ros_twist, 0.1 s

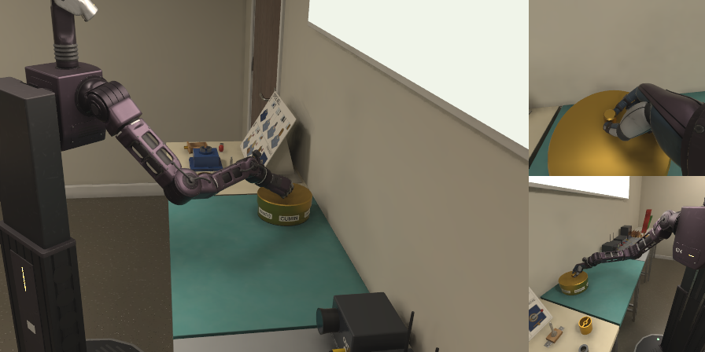R 575 -411 92, 62 26 -74, 41 -91 2, 8, tips 17 26 104, 14 54 105, 6 38 53, -8 36 47, -18 35 43. Base. Camera -813 -1424 883, 72 57 -40, 64 -77 5

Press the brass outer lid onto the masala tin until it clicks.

twist: {linear: {x: -0.001, y: 0.004, z: 0.032}, angular: {x: 0.00, y: 0.00, z: 0.00}}
gripper: {position: 0.000}
thumb: {thumb_x: 0.000, thumb_y: 0.000, thumb_z: 0.000}
index: {index_x: 0.000, index_y: 0.000, index_z: 0.000}
middle: {middle_x: 0.000, middle_y: 0.000, middle_z: 0.000}
ring: {ring_x: 0.000, ring_y: 0.000, ring_z: 0.000}
little: {little_x: 0.000, little_y: 0.000, little_z: 0.000}
cmd_vel: {linear: {x: 0.000, y: 0.000}, angular: {z: 0.00}}
